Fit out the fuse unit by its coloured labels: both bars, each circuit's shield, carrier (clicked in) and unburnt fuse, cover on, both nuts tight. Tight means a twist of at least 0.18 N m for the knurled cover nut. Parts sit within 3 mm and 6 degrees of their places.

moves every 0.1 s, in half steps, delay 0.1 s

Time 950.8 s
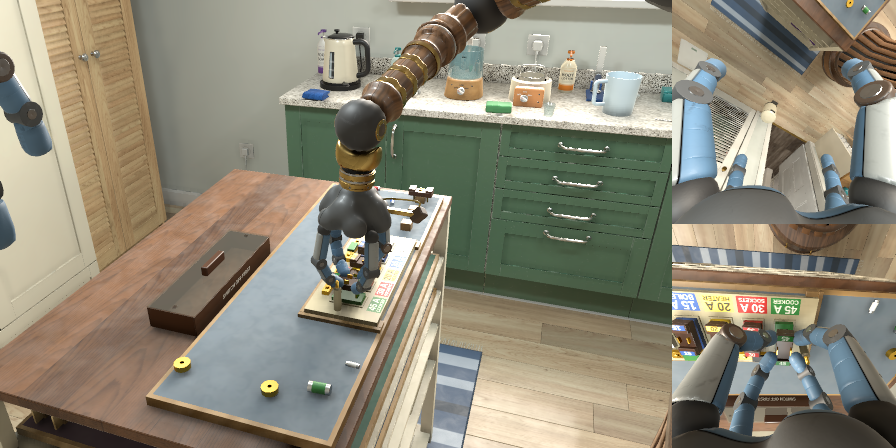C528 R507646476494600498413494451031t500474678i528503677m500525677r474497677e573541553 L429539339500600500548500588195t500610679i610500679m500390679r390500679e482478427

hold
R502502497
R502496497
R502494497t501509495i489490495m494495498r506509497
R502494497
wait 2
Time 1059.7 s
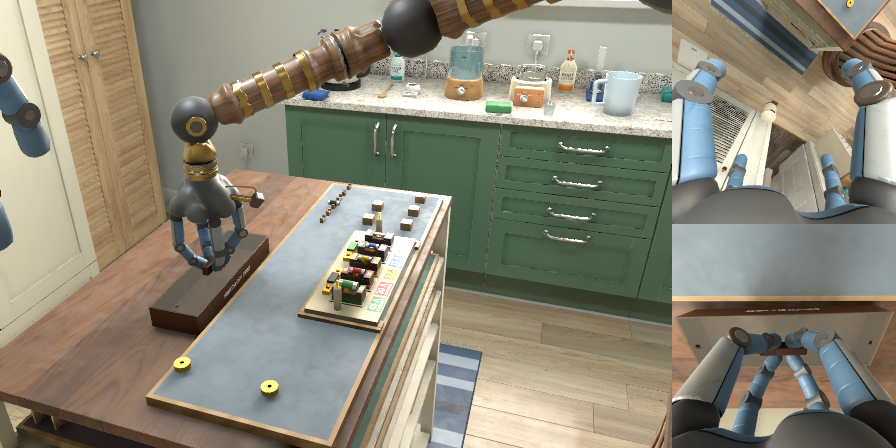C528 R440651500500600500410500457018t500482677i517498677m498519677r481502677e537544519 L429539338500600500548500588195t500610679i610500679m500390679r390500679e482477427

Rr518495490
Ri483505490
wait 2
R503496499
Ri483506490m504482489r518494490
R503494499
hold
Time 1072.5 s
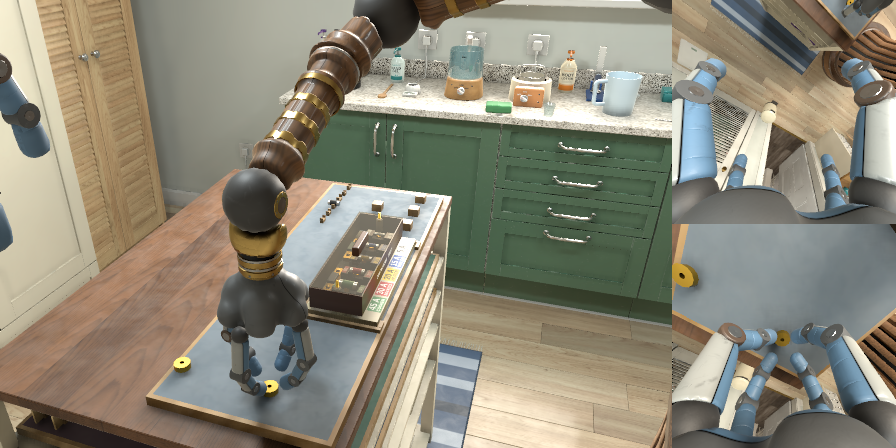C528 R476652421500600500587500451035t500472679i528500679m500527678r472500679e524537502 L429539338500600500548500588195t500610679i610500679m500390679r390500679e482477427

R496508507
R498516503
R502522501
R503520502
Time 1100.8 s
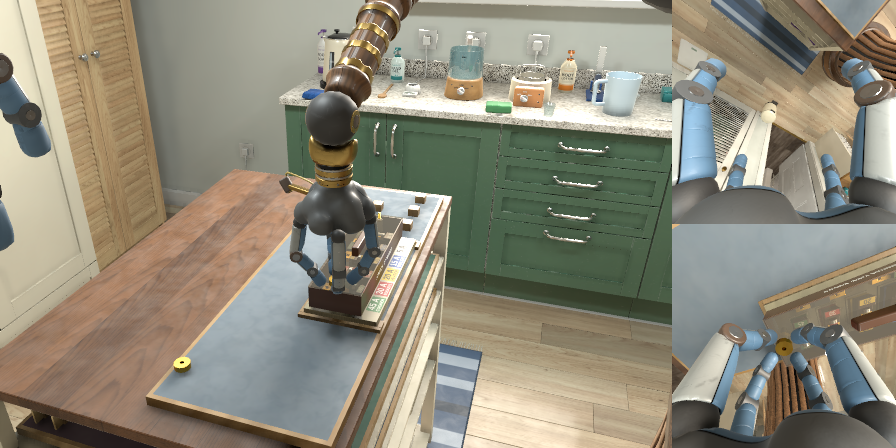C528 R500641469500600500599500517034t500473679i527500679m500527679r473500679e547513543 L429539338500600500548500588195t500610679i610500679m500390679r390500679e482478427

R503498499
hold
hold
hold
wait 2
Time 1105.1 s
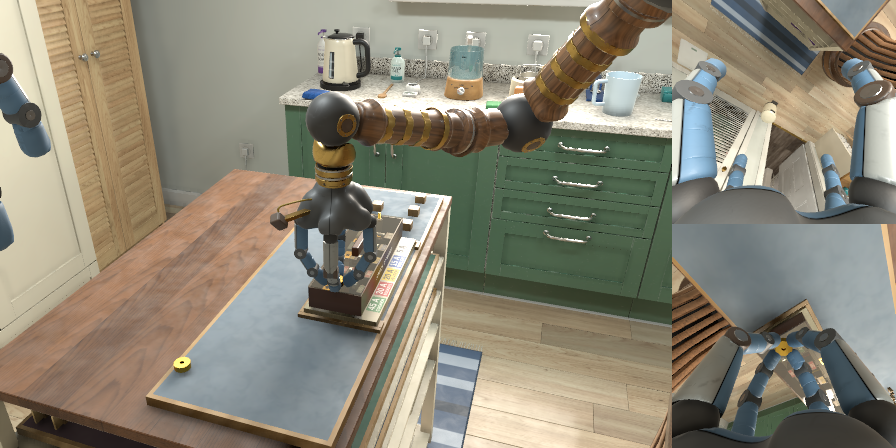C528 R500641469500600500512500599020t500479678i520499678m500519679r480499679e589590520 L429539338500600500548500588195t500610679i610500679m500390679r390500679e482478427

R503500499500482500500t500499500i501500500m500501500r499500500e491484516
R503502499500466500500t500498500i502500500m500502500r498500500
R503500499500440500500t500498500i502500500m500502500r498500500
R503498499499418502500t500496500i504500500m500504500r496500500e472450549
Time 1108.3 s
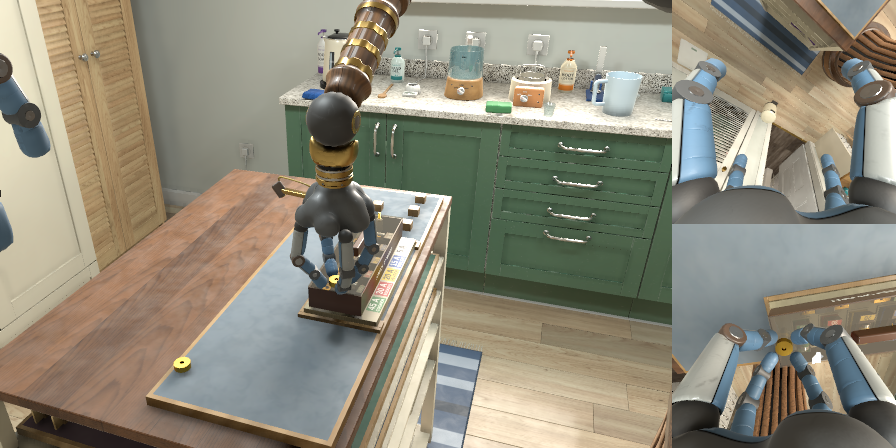C528 R500641469500600500596500528033t500474678i527500679m500526679r474500679e545511541 L429539338500600500548500588195t500610679i610500679m500390679r390500679e482477427

hold
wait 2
Rt500504500i496500500m500494500r505500500
R503498499500506500500
R503498499500518500500t500504500i496500500r505500500
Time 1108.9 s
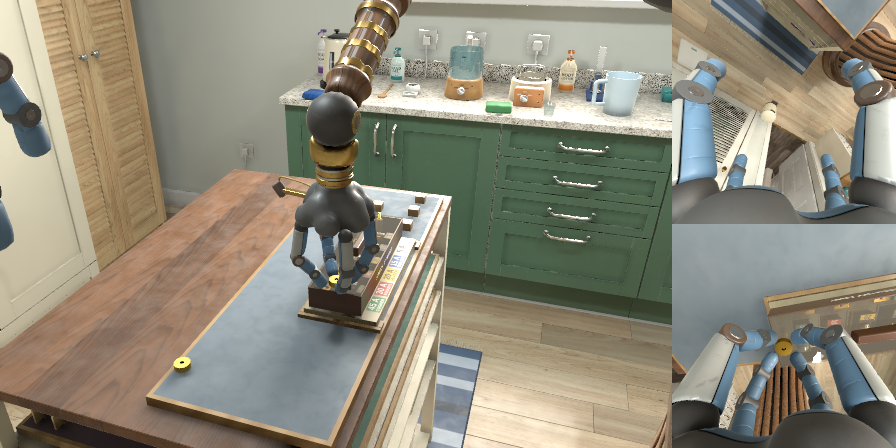C528 R500641469500600500596500528032t500474678i526500679m500526679r474500679e546511542 L429539338500600500548500588195t500610679i610500679m500390679r390500679e482477427

R503498499500534500500t500504500i495500500m500494499r505500500
R503500499500560500500t500499500i495500500m499499499r506500499e510524506
R502500501500582500500t500499500i495500500r501500499
R500500500500594500500t500502499i498500498m499496498r504500498
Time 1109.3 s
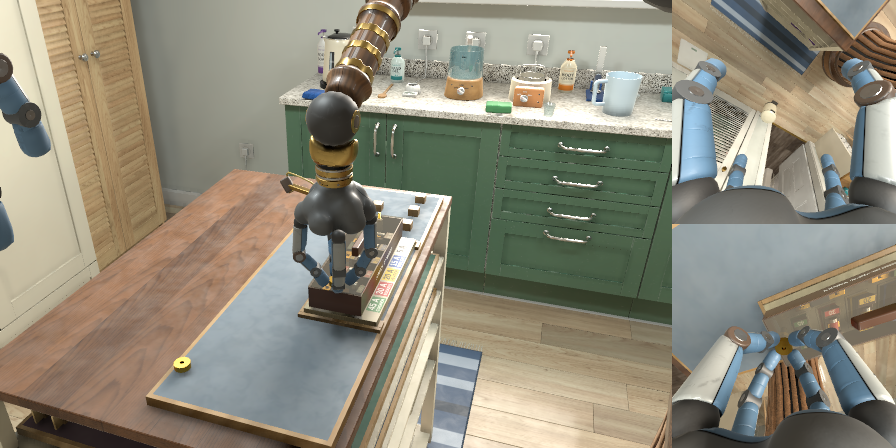C528 R501641469500600500600500501023t500478679i522500679m501521679r479500680e547514543 L429539338500600500548500588195t500610679i610500679m500390679r390500679e482477427

R502500501500598500500t500506498i493500496m500491497r508499496e522542510
R503498499502600501500t500509496i490501493m500487494r513499493
R503498499502602501500i489501494m500487493r513499493
R503498499502602501500e526544508
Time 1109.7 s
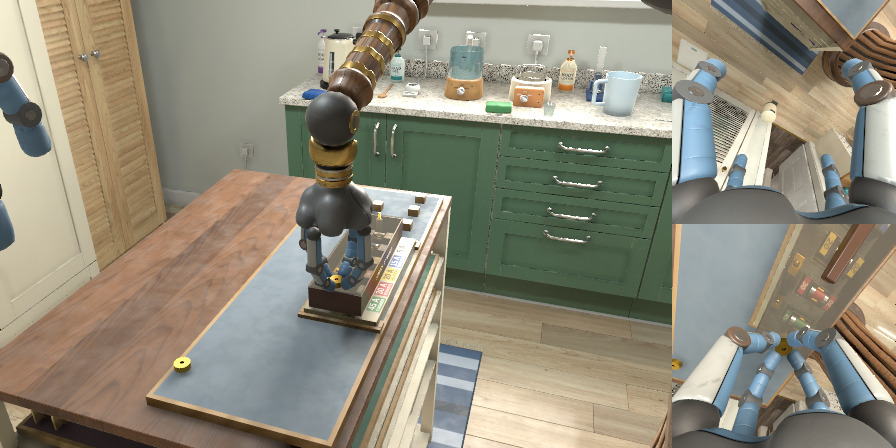C528 R500641469501600500575499434021t500479678i520499678m500520679r480501679e552523545 L429539338500600500548500588195t500610679i610500679m500390679r390500679e482478427

R502498501500600500500
R502498501500600500500
R503498499502602501500m499488494e527550501
R503498499502602501500
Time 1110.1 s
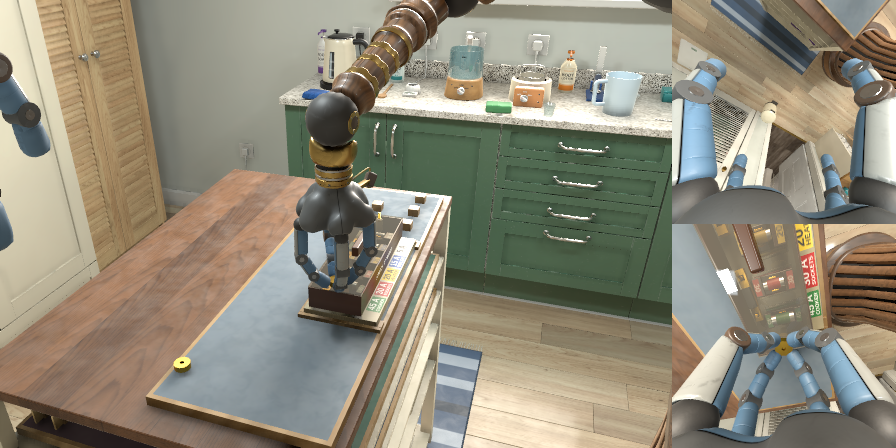C528 R500641469501600500508500400020t500480678i520499678m501519678r480501679e559534547 L429539338500600500548500588195t500610679i610500679m500390679r390500679e482477427

R503498499500600500500
R502498501500600500500e529552493
R503498499502600501500
R503498499502602501500e527554488
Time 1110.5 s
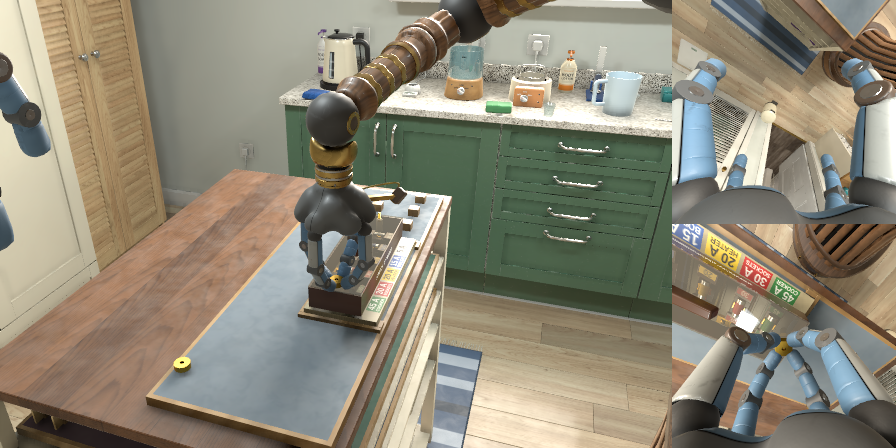C528 R500641469500600500437500423020t500480678i520499678m500519679r480501679e566545546 L429539339500600500548500588195t500610679i610500679m500390679r390500679e482477427

R503498499500602500500
R503498499500600500500
R503498499500600500500e529558477
R503498499500600500500
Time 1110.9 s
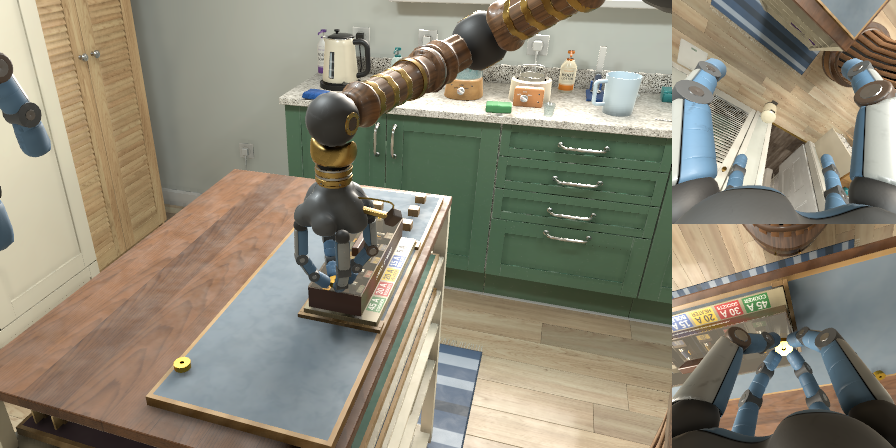C528 R500641469500600500401500488020t500480678i520499678m500519679r480501679e573558543 L429539339500600500548500588195t500610679i610500679m500390679r390500679e482477427

R503498499502602501500e528558470
R503498499502602501500
R503498499500600500500e529560461
R503498499500600500500
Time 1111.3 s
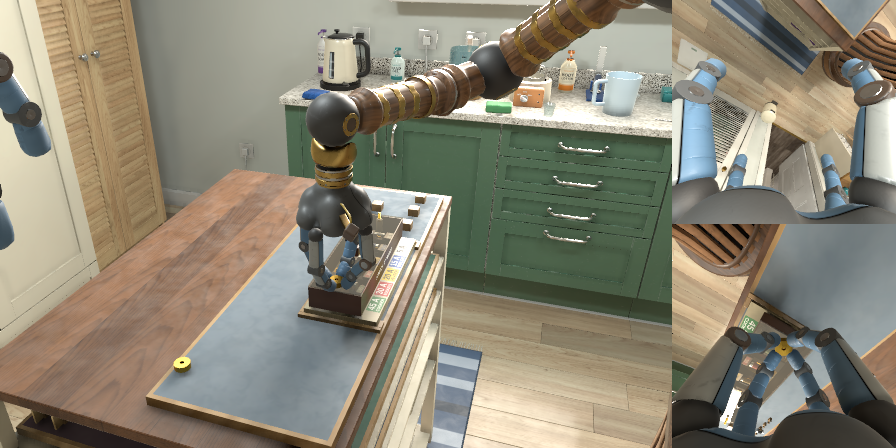C528 R500641469500600500420500560020t500479678i520499678m500519679r480501678e580571536 L429539338500600500548500588195t500610679i610500679m500390679r390500679e482477427

R504498498502600501500e526558450
R504498498502602501500
R504498498502594501500e521550447
R504498498502558501500
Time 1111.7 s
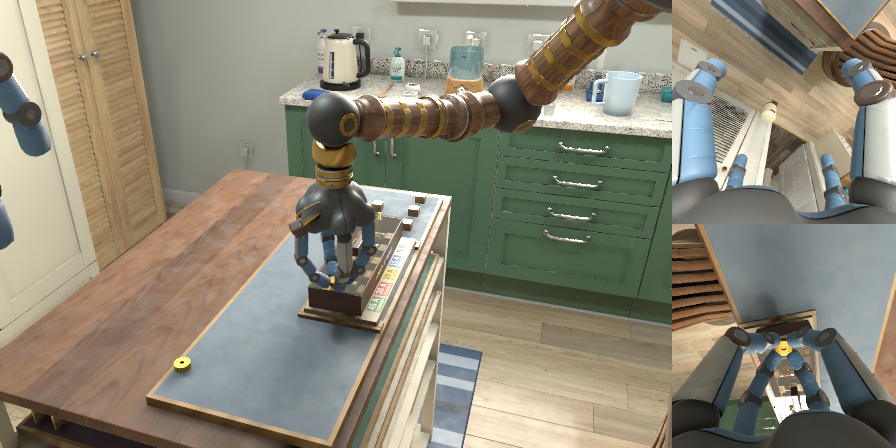C528 R500641469500600500484500599020t500479678i520499678m500519678r480501679e587585526 L429539339500600500548500588195t500610679i610500679m500390679r390500679e482477427

hold
R503498499500502500500
hold
Rt500506498i493501497m499490496r509500496
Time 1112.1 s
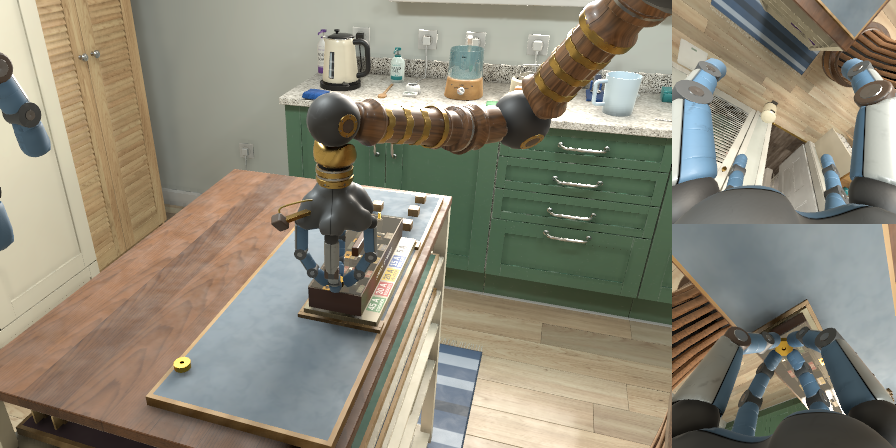C528 R500641469500600500511500599020t500479678i520499678m501519678r480501678e589589521 L429539338500600500548500588195t500610679i610500679m500390679r390500679e482478427

R501498498500496500500t500502499i498500499m500497499r503500499
R501498498500492500500t500499500i501500500m500501500r499500500
R503500499500482500500i501500500
R503500499500466500500t500498499i502500499m500502499r498500499
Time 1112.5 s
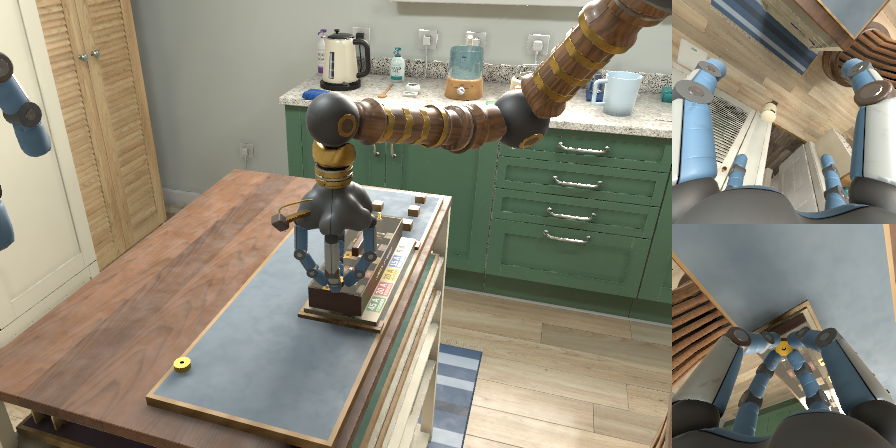C528 R500641469500600500506500600023t500478678i521499679m500521679r479501679e588588522 L429539338500600500548500588195t500610679i610500679m500390679r390500679e482478427

R503498499500440500500t500497500i502500500m500502500r498500500e479462537
R503498499500418500500t500496500i504500500m500504500r496500500
R500498500500404500500t500498500m501503500r497500500e466438552
R503498499498396499500
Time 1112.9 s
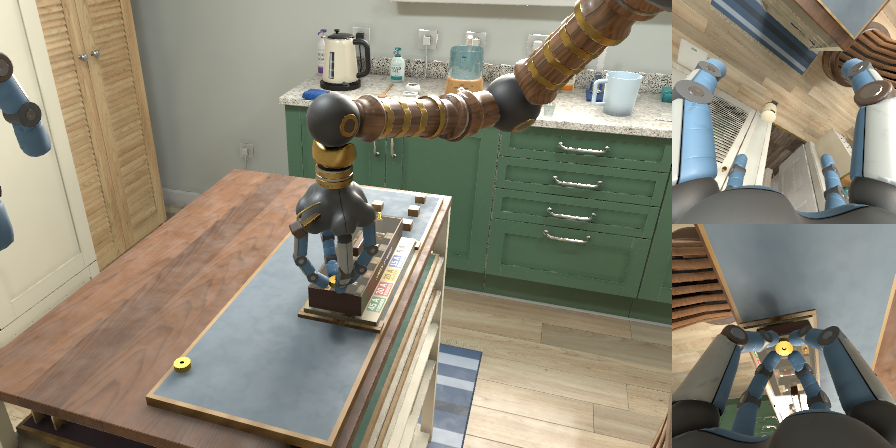C528 R500641469500600501466500594028t500476678i524500678m500523679r477501679e585581529 L429539338500600500548500588195t500610679i610500679m500390679r390500679e482477427

R502498501498392499500m500502500r498500500e463432548
R503498499497392501500t500499501
R503496499498392499500e461430536
R503498499498392499500i501500500
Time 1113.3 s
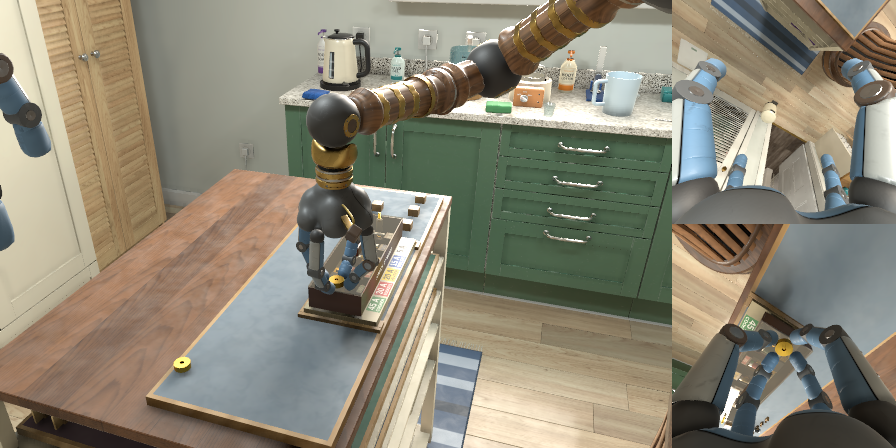C528 R500641469500600500409500541031t500475678i526500678m501526679r474501679e577567539 L429539338500600500548500588195t500610679i610500679m500390679r390500679e482478427

R500498500500394500500m500501500
R502498501500396500500r499499500e464436519
R503496499498396499500
R503498499498398499500
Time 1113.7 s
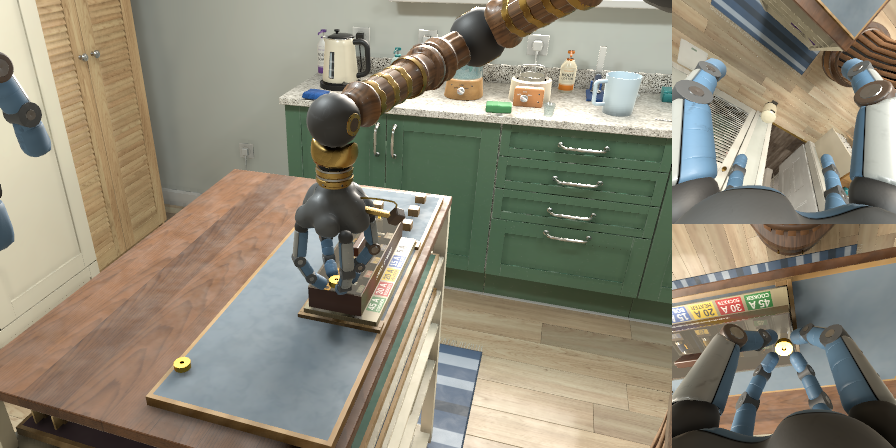C528 R500641469500600501407500462033t500474679i527500678m500526679r474500679e570553544 L429539339500600500548500588195t500610679i610500679m500390679r390500679e482477427

R503498499500398500500e466442508
R503498499500396500500
R503498499500396500500
R501498498498398499500e466446499
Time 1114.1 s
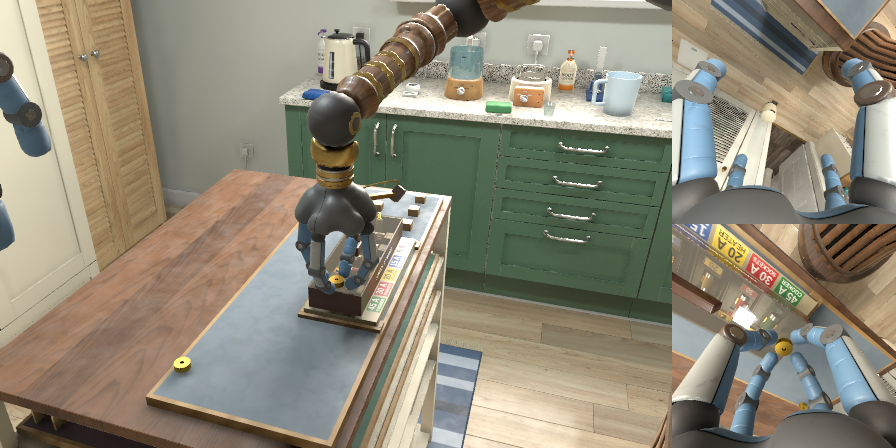C528 R500641469500600500461500408033t500474679i527500678m500527679r473500679e562540547 L429539339500600500548500588195t500610679i610500679m500390679r390500679e482477427

R500496500500398500500
R502496501500398500500
R503498499500420500500
R503498499500462500500
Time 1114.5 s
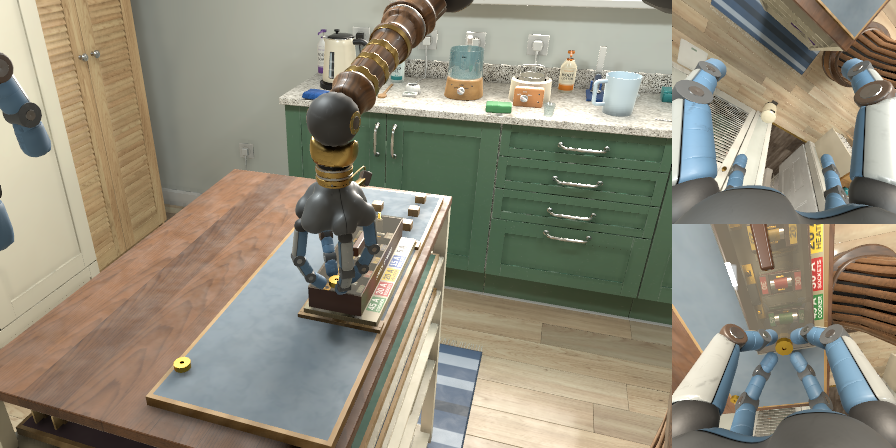C528 R500641469500600500537500407033t500474679i527500678m500527679r473500679e556529546 L429539338500600500548500588195t500610679i610500679m500390679r390500679e482478427

hold
hold
hold
R503500499500500500500
hold
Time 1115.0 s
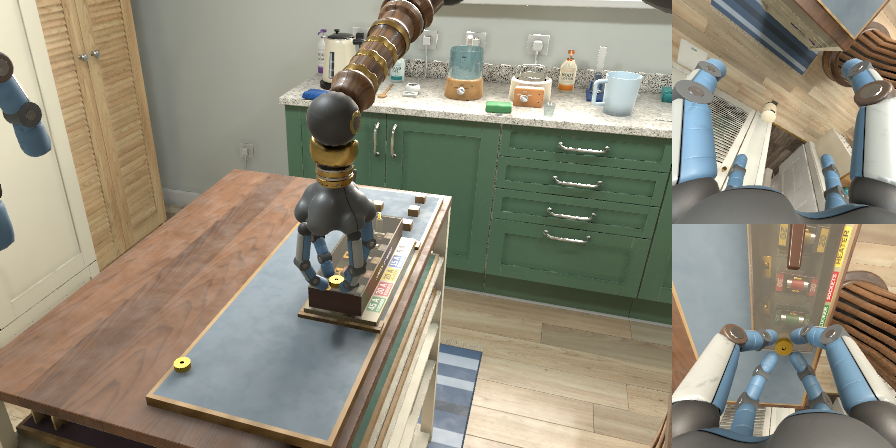C528 R500641469500600500552500415033t500474679i527500678m500527679r473500679e555527546 L429539339500600500548500588195t500610679i610500679m500390679r390500679e482478427

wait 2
R501498498500502500500t500505500i496500500m500495500r505500500
R501498498500506500500
R503498499500518500500t500505500i496500500m500495500e501506498
R503500499500534500500t500505500i495500500m500494500r505500500
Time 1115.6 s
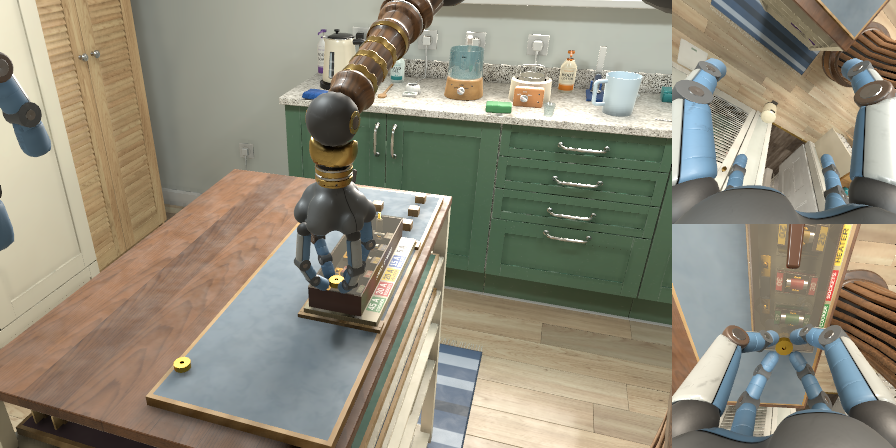C528 R500641469500600500550500414027t500477679i525500679m500524679r476500679e555527546 L429539338500600500548500588195t500610679i610500679m500390679r390500679e482478427

R503500499500552500500t500500499m500495500r505500500
R503500499500566500500t500500499i500501500m499499499r505500500e517532503
R503500499500574500500t500509495i490501494m499489493r510500494
R503500499500576500500t500517491i480501488m499479487r520500487
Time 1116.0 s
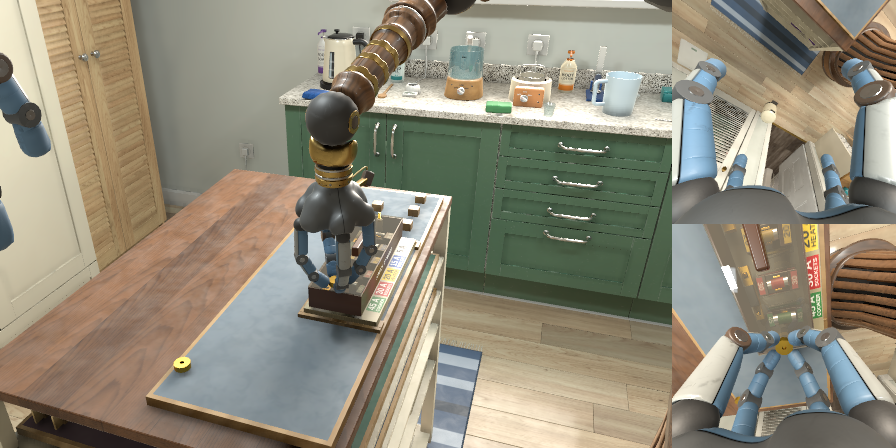C528 R500641469500600500509500400025t500477679i523499679m501521680r479500680e559534547 L429539338500600500548500588195t500610679i610500679m500390679r390500679e482478427

R503500499500576500500t500523488i471501482m499471482r528500481e520540497
R504500498500570500500t500521488m500471482
R504498498502544501500
Ri473500484
